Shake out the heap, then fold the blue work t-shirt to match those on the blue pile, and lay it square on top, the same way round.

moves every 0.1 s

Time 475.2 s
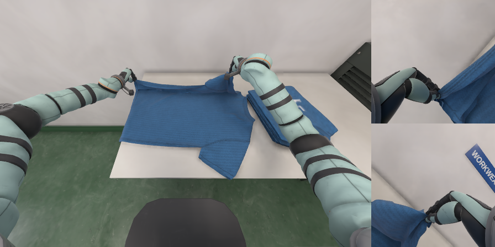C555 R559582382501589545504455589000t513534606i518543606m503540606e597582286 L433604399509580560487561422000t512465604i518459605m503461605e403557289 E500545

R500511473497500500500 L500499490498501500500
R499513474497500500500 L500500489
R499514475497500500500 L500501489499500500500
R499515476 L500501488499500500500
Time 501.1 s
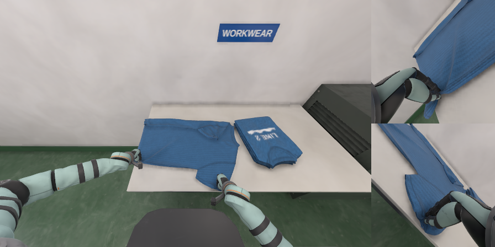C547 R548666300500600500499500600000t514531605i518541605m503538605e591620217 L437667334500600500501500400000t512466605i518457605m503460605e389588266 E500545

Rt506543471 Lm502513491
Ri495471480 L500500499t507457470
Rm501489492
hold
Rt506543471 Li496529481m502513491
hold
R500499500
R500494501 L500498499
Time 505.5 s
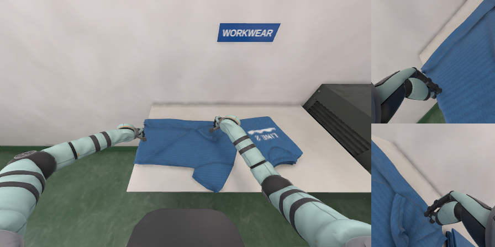C547 R552642377500598517499483598000t513546600i522539604m504536601e581609278 L438655363500600500501500400000t512456602i521460605m503459605e399581284 E500545

L501499500m500499501
hold
Li502498500
Rm499505503
hold
Li501497501
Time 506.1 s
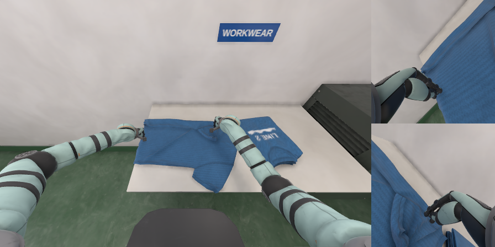C547 R552642377500598517499483598000t513546601i522539604m504536601e581609278 L438655363500600500501500400000t512457602i522461605m503460605e399581284 E500545

hold
hold
Li501498500
hold
Lt496507502
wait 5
Lt495507502
Lm499498501
Li502497501
hold
Lt496507502
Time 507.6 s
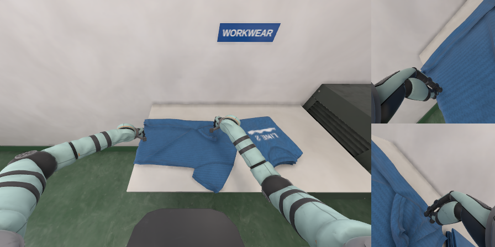C547 R552642377500598517499483598000t513546601i522539604m504536601e581609278 L438655363500600500501500400000t512457602i523459605m502460605e399581284 E500545

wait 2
Rt495492502 Li500500499m500498501
hold
Li499500500
Ri501501501 Li500499500
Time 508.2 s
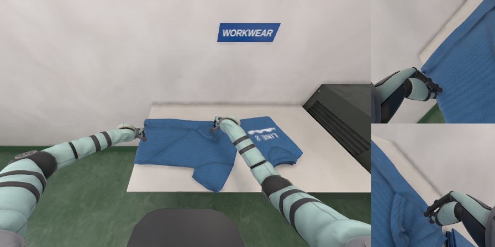C547 R552642377500598517499483598000t513545600i522539604m504536601e581609278 L438655363500600500501500400000t512458603i522460605m502460605e399581284 E500545

hold
Li500499500
hold
hold
hold
hold
Lt496506501
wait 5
Li500499500
Lm499497501
hold
Li501498500
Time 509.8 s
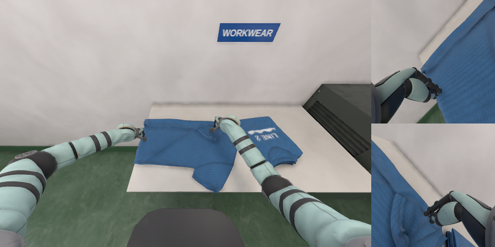C547 R552642377500598517499483598000t513545600i523540605m504536600e581609278 L438655363500600500501500400000t511459603i521460605m502460605e399581284 E500545

Lt497505501i501498500
Li501498500
Li501498500
Li501499500
Lt497504501
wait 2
Li500498500
Li500498500
Li500498500
Li501498500
Li501498500
Li501498500
Li501498500
Li501498500
Li501498500
Li501498500
Li501498500
hold
Li500498500
Li500498500
Li501498500
Li501498500
Li501498500
Li501498500
R500499496t495492502i501501500m499507503 L500498498t498505501i501498500m499498501
R500499489t495484504i502506502m499513505 L500498495t497512502i502493501m498492502
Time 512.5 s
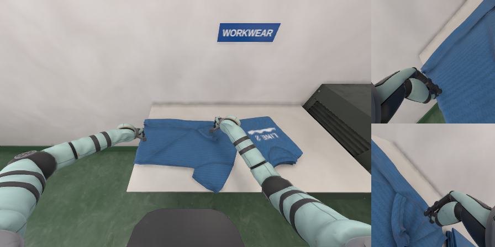C547 R552642376500598517499483598000t513545600i523540605m504536600e581610277 L438655363500600500501500400000t511460602i521461604m502459606e399581283 E500545

R499498480499500500500t494474504i502517502m498523504 L500497492t497522502i502482502m499481503
R498499469498500500500t494469504i501524501m498528504e507511481 L500496489t499526501i501475500m499478501
R498500463498500501500i500520500m500520501e507513475 L500496486t501518500i499484499m501484500
R498500461497500500500t500488500i499513498m501510500e504513473 L501497485i498488498m501491498
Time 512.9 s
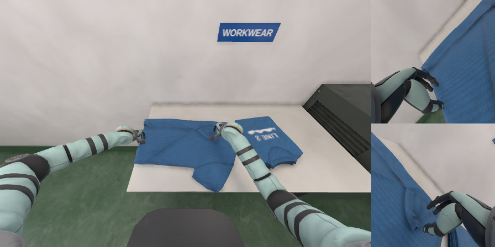C547 R552642364499599516499484599030t507518604i524560607m502561604e584615268 L438654359500600500501500400032t509484604i522441605m500438608e396581281 E500545

R497500461497500500500t502496500i498505499 L501498486t502503500i498494500m502497499
R497501462497500500500m501502501 L500498486500499500500i498496500m502499499
R497501462497500500500t502500500i497500499 L500498486
R496501462497500500500t502500500i497500499 L500499486t501500500i499500500
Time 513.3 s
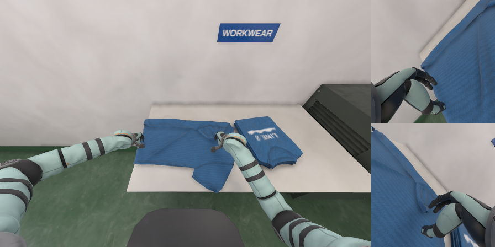C547 R550643345499599511499489599039t510514604i521565606m504565605e585620256 L438654352499600500501500400039t511487604i519435605m503435606e393582277 E500545

R496502462497500500500t502500500 L500499486i499500500
R497502463497500500500 L500499485t501499500m500500499
R497503462497500500500t501500500i499500500 L501499485
R496506460497500500500t501500500 L501500485t501499500i499500500m501501499
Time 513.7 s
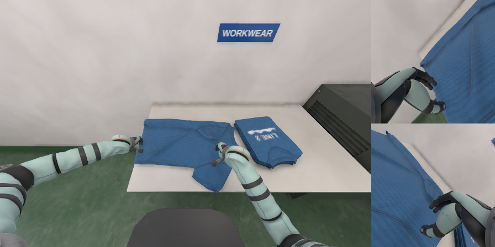C547 R549644331499600508499492600039t511514604i519565605m504565605e584623242 L438654347500600500501500400039t511486604i519435605m503435605e391582274 E500545

R495509459497499500500e502503468 L501501485
R495512459497500500500t501500500i499500500m500499500e503501467 L501503484e495499494
R495514461497500500500e502499467 L501504484
R495516464496500500500e502497470 L500505485
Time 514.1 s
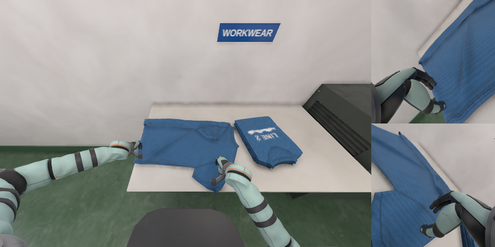C547 R546650312500600504499496600039t512514604i518565605m504565605e585624227 L438656340500600500502500400038t512486604i518435605m504436605e388582271 E500545

R495519469 L500507487
R496521476497500500500 L501509489
R497523482 L501510492
R498522488 L501511495
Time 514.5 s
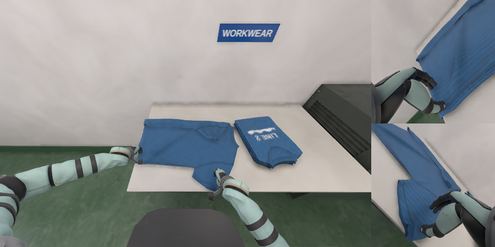C547 R544660302500600500499500600039t512514604i518565605m504564605e586622218 L438661336500600500501500400038t512486604i518435605m504436605e388585268 E500545

R500517494 L501510497
R500508498 L500506498
hold
hold
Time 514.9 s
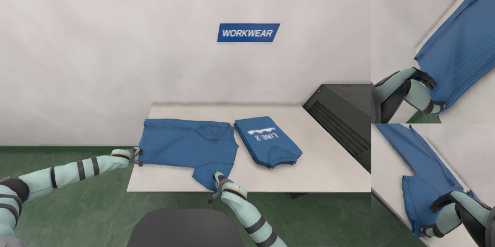C547 R544664301500600500499500600039t512514604i518565605m504564605e587622216 L438664335500600500501500400038t512486604i518435605m504436605e389586267 E500545

R501504499 L500503499500500499500
R502509499 L500507499
L500505499
R501501499
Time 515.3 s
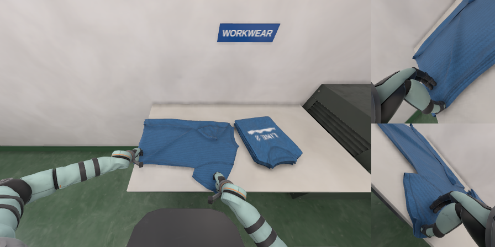C547 R544666301500600500499500600039t512514604i518565605m504564605e587622216 L438666335501600500501500400038t512486604i518435605m504436605e390588267 E500545

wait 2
Ri500499500
hold
L501500499
L501501499
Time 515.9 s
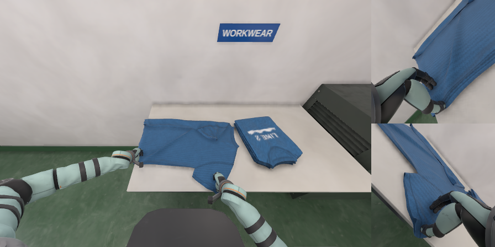C547 R545666301500600500499500600038t512514604i518564605m504564605e587622216 L438667335501600500501500400038t512486604i518435605m504436605e390588267 E500545

R500500499 L500501499
L500501499
L500502499
R501500500 Lm499499501
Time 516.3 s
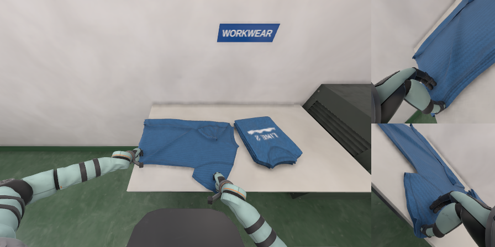C547 R544667301500600500499500600038t512514604i518565605m504564605e587622217 L438667336501600500501500400038t512486604i518435605m504436605e390588267 E500545

Lt501500501
R500501500t501503500i500497500m500498500 Lt501498501i500502501m500502501
Rt500505500i500495500m500496500 Lt501495500i500504500m500504500
R500500499 Li500505500m500505500
Rt500504500i500495500m500496500 Lt500494500i500506500m500505500
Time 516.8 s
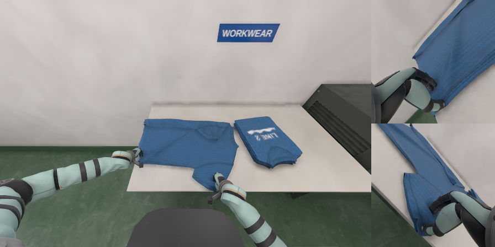C547 R544667301500600500499500600031t512517604i518561605m504561605e587622217 L438667336501600500501500400031t513483605i518439605m503440605e390588267 E500545

Rt500504500i500495500m500496500 Lm500504500
Rt500504500i500495500m500496500 Lt500496500i500505500m500504500
Rt500504500i500495500m500496501 Lt500495500i500506500m500504500
Rt500505500i500495500m500496501 Lt500494500i500506500m500504501
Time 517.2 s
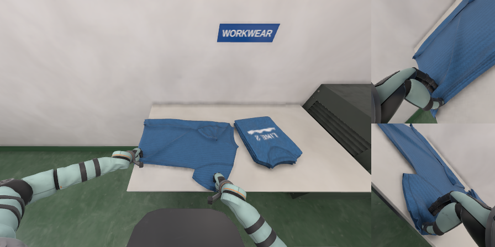C547 R544667301500600500499500600024t512520605i518556606m504556605e587622217 L438667336501600500501500400022t512478605i518443606m503444605e390588267 E500545

Rt500505500i500494500m500496500 Li500506500m500504501
Rt500505500i500494500m500495500 L500502499t500494500i500506500m500505500
Rt500505500i500494500m500495500 Lt500494500i500507500m500506500
R501500500t500505500i500494500m500495500 Lt500494500i500507500m500505500
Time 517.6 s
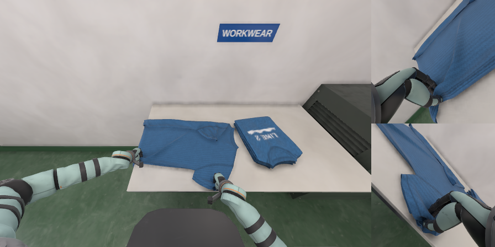C547 R544667301500600500499500600014t512525605i518550606m504551605e587622217 L438667336501600500501500400011t512473605i518449606m504449605e390588267 E500545

Rt500505500i500493500m500495500 Lt500493499i500508499m500505500
Rt500505500i500493499m500495500 Lt500493499i500508499m500506500
Rt500505500i500492498m500495500 L500502499t501493499i500502499m500506499
Rt500506500i500493498m500495500 Lt501493499m500506499
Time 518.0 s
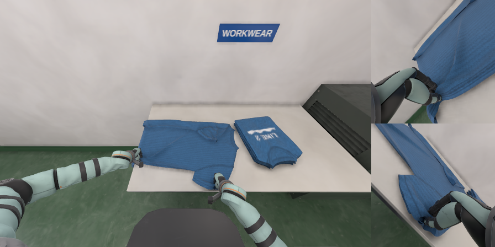C547 R544667301500600500499500600002t513529605i518543606m504545606e587622217 L438667336501600500501500400002t512470605i518454606m503455606e390588267 E500545

Rt500507500m500495500 Lt501498499i500500499m500506499
Rt500502499m500494499 Lt502489496i499508497m500503498
R500501500t501512496i498493497m500496498 Lt504473488i498519492m501508495
Rt503529487i497482491m500491494 Lt506460476i497527485m501512492
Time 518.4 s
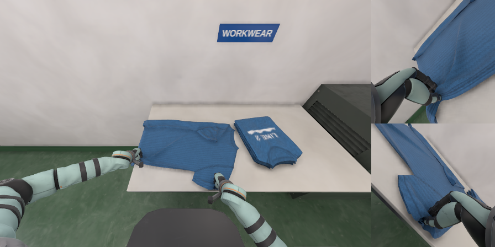C547 R544667301500600500499500600000t512530605i518543606m503541605e587622217 L438667336501600500501500400000t512469605i518455605m504456605e390588267 E500545

Rt506543475i496473484m501487491 Lt508457471i497529482m501515491
Rt507545470i496470481m502486491
R501500500 L501502499
hold
hold
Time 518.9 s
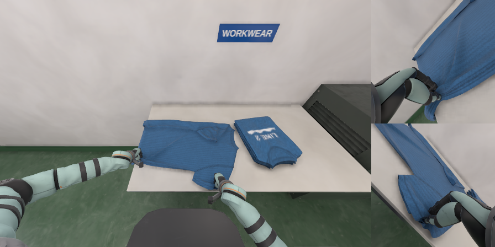C547 R544667301500600500499500600000t513532605i518542606m503540605e587622217 L438667336501600500501500400000t512468605i518455605m504456605e390588267 E500545

Li497529482
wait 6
R500498500 L501500499
R500496501 L501498499
R500493502 L501496500
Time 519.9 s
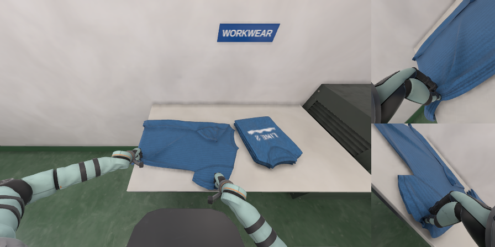C547 R544666301500600500499500600000t513532605i518543606m503540605e587622217 L438667335501600500501500400000t512468605i518456606m504456605e390588267 E500545

R500491501500499499500 L501493501
R500490501 L501491500i497529482
R500490501500500500500 L501491500500500501500
R501491501 L501492500
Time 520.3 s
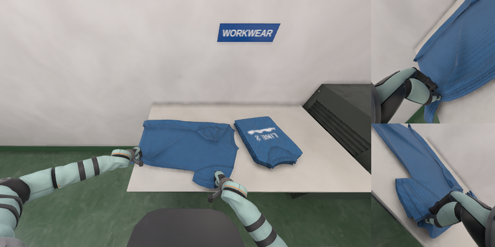C547 R544663302501600500498500600000t513532605i518542606m504540605e586622217 L439664335500600500501500400000t512468605i518456606m504456605e389587267 E500545

R501494500 L501494500t508457471
hold
R500498500
hold
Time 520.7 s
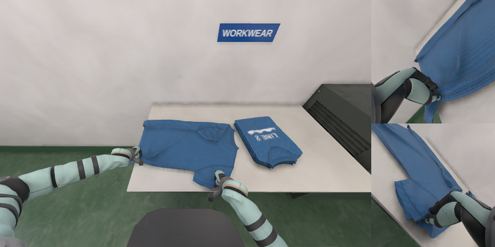C547 R544661302500600500498500600000t513532605i518542606m504540605e586622217 L439663336500600500502500400000t512468605i518456606m504456605e389586267 E500545

hold
hold
R500493501 L501497500499501500500
R501487503 L500495500
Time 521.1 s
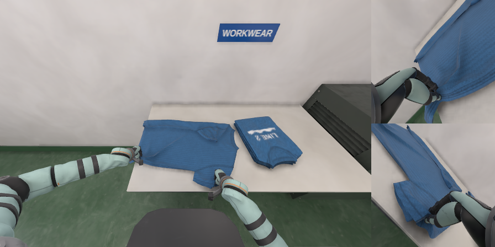C547 R544660303500600500498500600000t513532605i518542606m504540605e585622218 L439663336500600499501499400000t512468605i518456606m504456605e389586268 E500545

R501481506 L500494501499500500500
R501476509 L500492502498500500500
R501475510 L500492503498500500500
R501476512 L500492504
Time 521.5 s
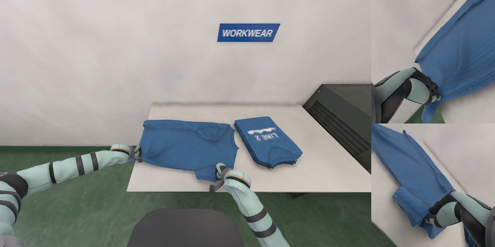C547 R544651307500600500498500600000t513532605i518542606m504540605e582624222 L439660337500600497501497400000t512468605i518456606m504456605e389584269 E500545

R502478513e493503518 L500493504498500500500
R501479513e495503519 L501493504
R501482514e499501522 L501493505498500500500
R502484515e504500524 L500493505
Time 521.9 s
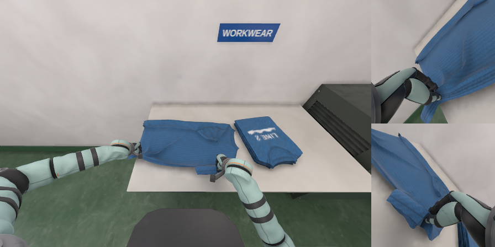C547 R545642313500600500498500600000t513532605i518542606m504540605e580625230 L438658339500600494501494400000t512468605i518456606m504456605e389582272 E500545

R502485515e502499523 L500493505498500500500
R502487516e497500520 L500494505
R502488517e495499520 L501495506498500500500
R502488519501501500500e496499521 L501495507497500500500i497529482
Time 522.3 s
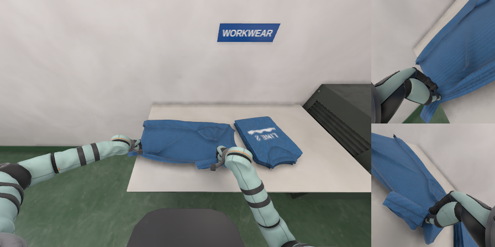C547 R545637320500600500498500600000t513532605i518542606m504540605e579625240 L438656342500600491501491400000t512468605i518456606m504456605e390580274 E500545

R502489521e497498523 L500495508497500500500
R502490522e503495525 L501494509498500500500
R502491523501500500500e505494525 L501495509498500500500
R503491523 L502495509498500500500
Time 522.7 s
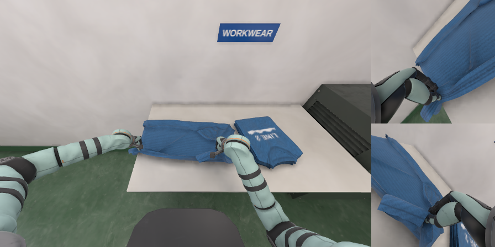C547 R546632332500600500499500600000t513532605i518542606m504540605e579623250 L438654346500599486501486401000t512469605i518456606m504456605e392579278 E500545

R503492523 L501496509498500500500
R502494523 L500496509498500500500
R502496522 L501497508497500500500
R502497522502500500500 L501498507497500500500
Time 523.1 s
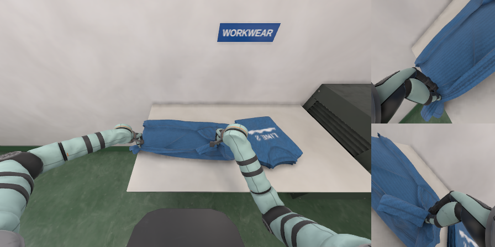C547 R547631343500600501499499600000t513532605i518542606m504540605e579620260 L439653350501598482501482402000t512469605i518456606m504456605e394578281 E500545

R503500522 L501499506
R503503522 L501500506498500500500
R503506522 L501500506
R503507521502500500500 L501501506498500500500
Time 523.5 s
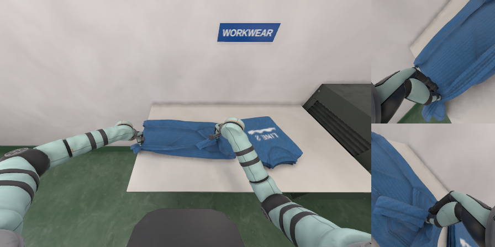C547 R548633353501600502499498600000t513532605i518542606m504540605e579617267 L439654353501598479501479402000t512469605i518456606m504456605e397578284 E500545

R502508520 L500502505498500501500
R502509520 L501502505498500501500
R502510519502500501500 L501502505
R502511518 L501502505499500500500
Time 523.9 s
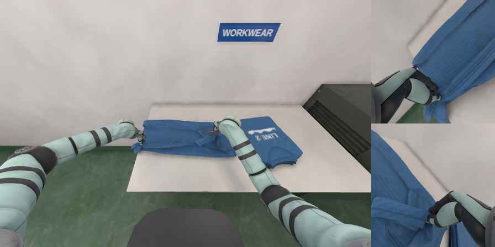C547 R548638362500600503499497600000t513532605i518542606m504540605e580614272 L439656356500597476501476403000t512469605i518456606m504456605e400579286 E500545

R502512518 L501502504498500500500
R502513517 L501502503
R501511512502500500500 L501502503499500500500
R501507508 L500501502
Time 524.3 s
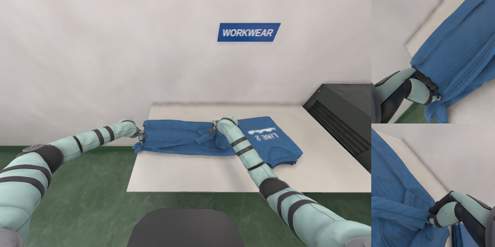C547 R548644369500600505499495600000t513532605i518542606m504540605e579611276 L439658358500597474501474403000t512469605i518456606m504456605e403580288 E500545

R501503504
R500500500
hold
hold
hold
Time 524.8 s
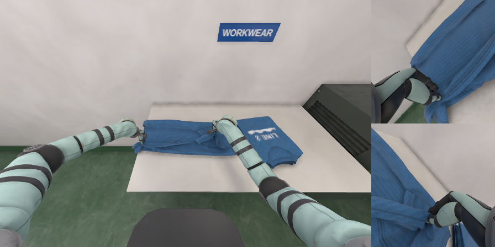C547 R548645370500600505499495600000t513532605i518542606m504540605e579610277 L439658358500597474501474403000t512469605i518456606m504456605e403580288 E500545

hold
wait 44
R501501502 L501499500499500500500
R501503506 L501499502
R501505510 L501499504498500500500
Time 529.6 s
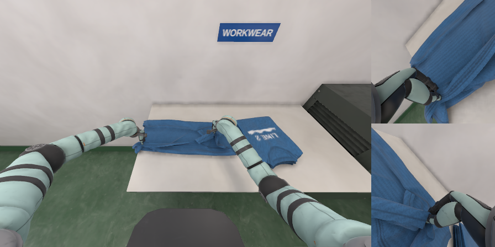C547 R549645371500600505499495600000t513532605i518542606m504540605e579610278 L439658358500596473501473404000t512469605i518456606m504456605e404580289 E500545

R501508513 L501500505498499500500
R501510514 L500501506498499500500
R501510513 L500502505498500500500
R501510511 L501502505498500500500
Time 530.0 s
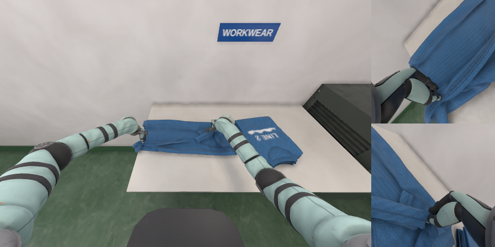C547 R549651378500600505499495600000t513532605i518542606m504540605e577606283 L439659361501595470501470405000t512469605i518456606m504456605e408581291 E500545

R501510510 L501502505498500500500
R501511510 L501504505498500500500
R501512510 L500505505498500501500
R501510508 L500503504
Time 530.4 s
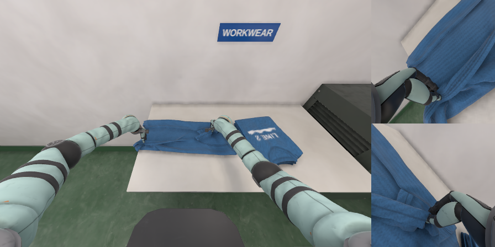C547 R549656382500600505499495600000t513532605i518542606m504540605e573602288 L439661364501594467501467406000t512469605i518457606m504456605e413582294 E500545

R501506505 L501502502
R501502501 L500500500500500500500
L500499499
hold
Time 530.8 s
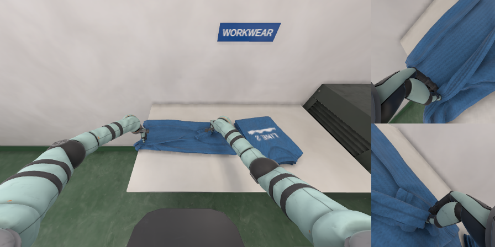C547 R549659384500600505499495600000t513532605i518542606m504540605e572601290 L439663365501594466501466406000t512469605i518457606m504456605e415583294 E500545

hold
R500498499
hold
hold
hold
R500498498
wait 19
Ri495470481
hold
hold
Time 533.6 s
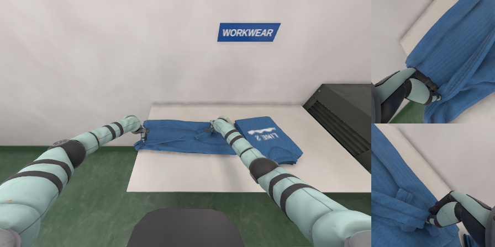C547 R549659384500600505499495600000t513532605i518542605m504540605e572601290 L439663365500594466502466406000t512469605i518457606m504456605e415583294 E500545

Rt507544470m501486491
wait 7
Rt506540475i496474484m501489493 Lt507460475i497525485m501513492
Rt503522489i498490494m500500497 Lt503478490i499510494m500502497
Rt501497498i499510500m500514500 Lt501502498i500492499m500490499
Rt500488500i500516500m500515501 Lt501511500i500485500m501486500
Rt501485500i501516499m500517501 Lt501514500i500485500m501486500
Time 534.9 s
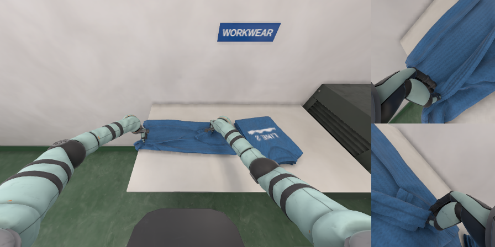C547 R549659384500600505499495600008t513530604i517550605m503551604e572601290 L439663365500594466502466406009t513470604i518450605m503448605e415583294 E500545

Ri500511500m500509501 Lm500492501
Rt500495500i500503500m500503500 Lt500505500i500497500m500498500
Rt500499500 Lt500501500
Rt500501500 Li500501500m500501500
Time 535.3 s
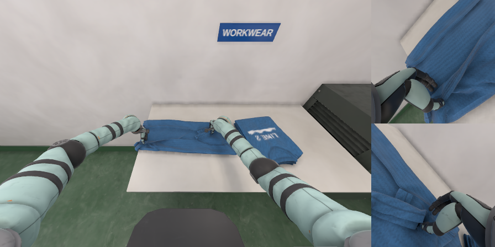C547 R549659384500600505499495600027t513520604i518559605m503559605e572601290 L439663365500594466502466406027t513481604i518441605m504441605e415583294 E500545

Ri500499500 Li500501500
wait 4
R501498498
hold
hold
hold
R500489500 L501489500502500500500
R500478500501500500500t500497500i500503500m500503500 L501478502505500500500t500503500i500496500m500496500
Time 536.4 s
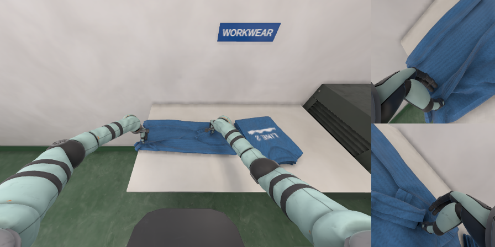C547 R549657384500600505499495600026t513520604i518559605m503559605e572601289 L439661365500594467502467406026t513481604i518441605m504441605e414582294 E500545

R500471499502500500500t500494500i500506500m500506500 L501471501508500500500t500505500i500494500m500494500e481484497
R499468496502500500500 L503467497509501500500t500505500
R497469487e510506492 L508468490507501500500
R496473476 L513471483506500499500
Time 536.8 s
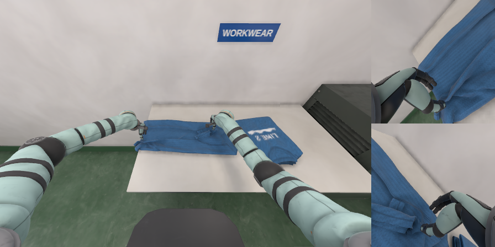C547 R548645382500600508499492600037t513515604i518564605m503564605e576603286 L441648364500598479501479402037t513485604i518436605m504435605e404575291 E500545

R495475467499500500500 L517473476506500499500
R495478460498500500500 L520476470505500500500
R494484456 L522481468505500500500
R493490456498500500500 L522486468505500500500
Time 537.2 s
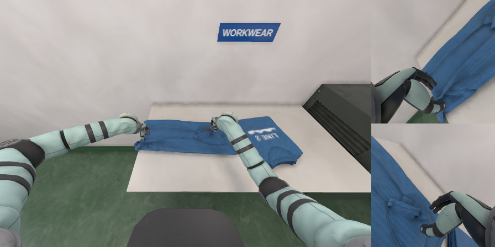C547 R546636368500600507499493600038t513514604i518565605m503565605e579612275 L448639355500599487501487401038t513486604i518435605m504435605e396571286 E500545

R492495460497500500500 L521491469504500500500
R492498463 L521494471502500500500
R491500463498500500500e498512477 L520496472501500500500
R491500463498500500500e499510477 L520496472501500500500
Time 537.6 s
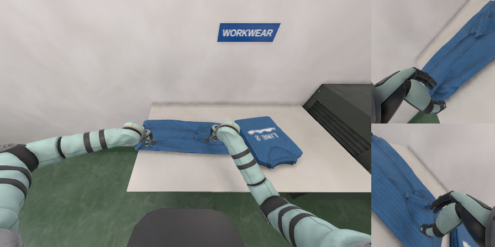C547 R543634351500600505499495600038t513514604i518565605m503565605e578618264 L457636342500600493501493400038t513486604i518435605m504435605e394573284 E500545

R490500462498500500500e503507480 L521496471502500500500
R489499461498500500500e504506481 L522497470
R488500461498499500500 L522497470501500500500
R487500461497499500500 L522497469502500500500
